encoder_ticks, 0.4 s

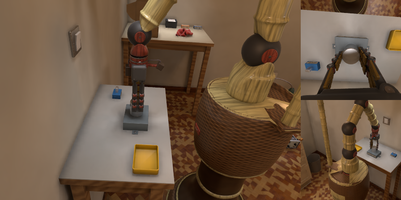R joints 1 3 36 108 0 32 -1, 479 -11 94, 0 0 -100, 1 100 0, 53. Torso joints 258. Camera 526 682 566, -12 -83 -55, -99 10 6
2065,2084,2458,3280,2050,2414,2034,53,258

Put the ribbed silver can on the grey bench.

2060,2080,2456,3282,2041,2416,1452,44,258
